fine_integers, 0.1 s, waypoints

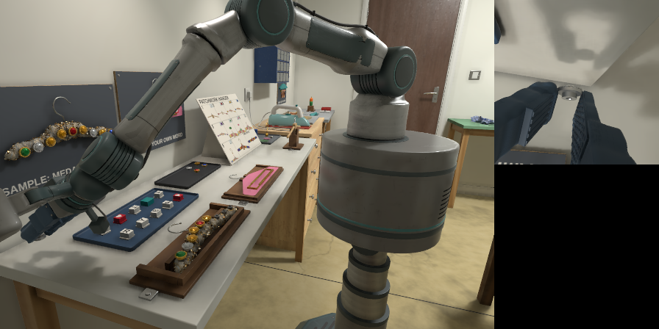R 422 747 59, 68 39 -62, -39 91 14, 19. Base. Camera -224 865 350, 62 -73 -29, -76 -65 0
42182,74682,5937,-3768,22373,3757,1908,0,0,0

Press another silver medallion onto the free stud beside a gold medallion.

45359,65551,8866,-3845,22366,3727,1701,-14,53,2
